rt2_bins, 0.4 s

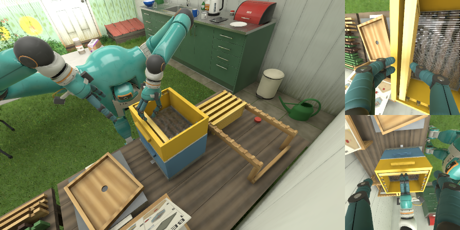R 459 -161 1185, 0 37 -93, -100 2 0, 126, tips 0 -75 146, 12 74 146, -12 74 147. L 457 -13 1040, 1 -34 -94, 0 94 -34, 31, tips 0 25 146, 12 -24 146, -12 -23 146. Base. Camera 949 -186 1528, -61 37 -70, 58 81 -8

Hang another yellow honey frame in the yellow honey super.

0 128 128 128 128 128 128 0 128 128 128 128 128 128 128 128 128 128 129 133 134 128 128 192 128 128 128 128 128 128 128 128 128 128 128 128
